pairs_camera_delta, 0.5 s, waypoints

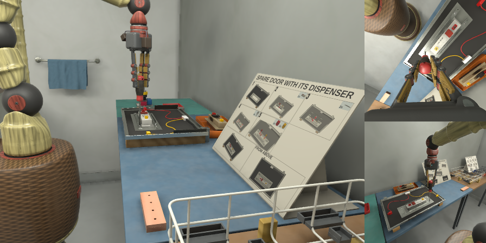R -164 -152 1039, -3 97 24, 59 -18 79, 30. Camera 301, 2 -97 -25

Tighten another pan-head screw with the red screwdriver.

position x=+1 y=+2 z=+0 rotation rx=-1.7 ry=+65.3 rz=+16.4 grip=-30
